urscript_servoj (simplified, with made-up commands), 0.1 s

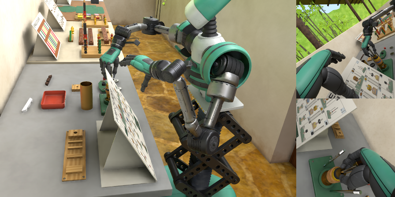R joints 97 60 -83 120 82 -60 18, 473 -108 982, -2 0 -100, 71 70 -1, 16, tips 15 32 124, 24 62 126, 6 65 127, -10 40 66, -22 39 59. L joints 29 27 25 129 92 -94 -20, 410 206 1118, 31 -52 -80, -41 69 -60, 96, tips 15 12 123, 21 -106 124, 4 -106 125, -13 -107 122, -28 -104 102. Torso joints 231. Base. Camera 578 1174 1536, -20 -86 -46, -98 19 7
right: servoj([1.6878, 1.0421, -1.4527, 2.0858, 1.4341, -1.0524, 0.3113])
right: rq_move(212)
right: set_thumb([0.015, 0.032, 0.124])
right: set_index([0.024, 0.062, 0.126])
right: set_middle([0.006, 0.065, 0.127])
right: set_ring([-0.010, 0.040, 0.066])
right: set_little([-0.022, 0.039, 0.059])
left: servoj([0.5097, 0.4671, 0.4419, 2.2506, 1.6039, -1.6383, -0.3576])
left: rq_move(0)
left: set_thumb([0.015, 0.012, 0.123])
left: set_index([0.021, -0.106, 0.124])
left: set_middle([0.004, -0.106, 0.125])
left: set_ring([-0.013, -0.107, 0.122])
left: set_little([-0.028, -0.104, 0.102])
set_torso([0.231])
set_base([0.000, 0.000, 0.0000])

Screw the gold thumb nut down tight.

right: servoj([1.6530, 1.0052, -1.4135, 1.9232, 1.7868, -1.0707, -0.3284])
right: rq_move(218)
right: set_thumb([0.015, 0.033, 0.124])
right: set_index([0.023, 0.061, 0.125])
right: set_middle([0.006, 0.061, 0.126])
left: servoj([0.5115, 0.4679, 0.4415, 2.2509, 1.6043, -1.6384, -0.3558])
set_base([0.000, 0.000, -0.0002])
